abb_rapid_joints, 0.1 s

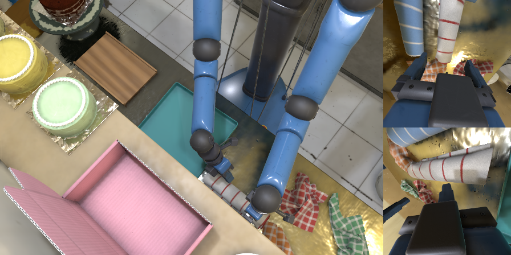R joints -28 25 65 29 -68 34, 551 148 896, 11 56 -82, -17 -80 -58, 0. L joints 6 29 77 -1 -106 -107, 599 276 957, 0 1 -100, -98 18 1, 94. Torso joints 766. Base. Camera 769 198 2078, -25 -22 -94, -53 85 -5
T_ROB_R: MoveAbsJ [-28.0,25.2,64.6,28.6,-68.4,34.0], vmax, fine, tool0;
T_ROB_R: g_MoveTo 0.0;
T_ROB_L: MoveAbsJ [6.4,28.8,76.9,-0.6,-105.9,-106.7], vmax, fine, tool0;
T_ROB_L: g_MoveTo 94.0;
Set_torso [765.9];
Set_base [0.0,0.0,0.0];

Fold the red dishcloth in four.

T_ROB_R: MoveAbsJ [-28.5,24.0,66.5,28.3,-68.9,34.9], vmax, fine, tool0;
T_ROB_R: g_MoveTo 0.3;
